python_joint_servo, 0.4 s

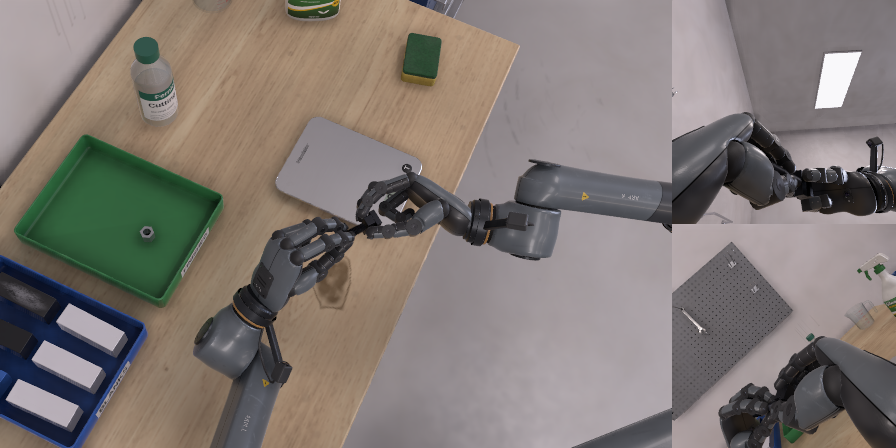R joints 57 44 -51 111 -143 19 -62, 496 171 257, -11 99 -11, 99 12 10, 13, tips 16 34 124, 25 63 124, 6 63 124, -14 43 57. L joints 12 87 -41 115 46 67 52, 488 216 249, 22 -98 -1, -28 -5 -96, 1, tips 17 -37 123, 24 -54 124, 6 -54 125, -13 -42 57. Torso joints 658. Camera 88 456 1223, 39 -22 -89, -35 -93 8
right.servo_j([0.992, 0.767, -0.886, 1.945, -2.501, 0.324, -1.088])
right.gripper.move(0.013)
right.move_thumb(0.016, 0.034, 0.124)
right.move_index(0.025, 0.063, 0.124)
right.move_middle(0.006, 0.063, 0.124)
right.move_ring(-0.014, 0.043, 0.057)
left.servo_j([0.212, 1.519, -0.717, 2.007, 0.800, 1.170, 0.904])
left.gripper.move(0.001)
left.move_thumb(0.017, -0.037, 0.123)
left.move_index(0.024, -0.054, 0.124)
left.move_middle(0.006, -0.054, 0.125)
left.move_ring(-0.013, -0.042, 0.057)
torso.move(0.658)

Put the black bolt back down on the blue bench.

right.servo_j([0.998, 0.829, -0.898, 1.958, -2.463, 0.284, -1.090])
right.gripper.move(0.053)
right.move_thumb(0.017, 0.012, 0.123)
right.move_index(0.026, 0.081, 0.125)
right.move_middle(0.006, 0.082, 0.124)
right.move_ring(-0.014, 0.040, 0.065)
left.servo_j([0.197, 1.544, -0.711, 1.997, 0.798, 1.197, 0.916])
left.gripper.move(0.000)
left.move_thumb(0.019, -0.054, 0.116)
left.move_index(0.023, -0.044, 0.120)
left.move_middle(0.006, -0.044, 0.119)
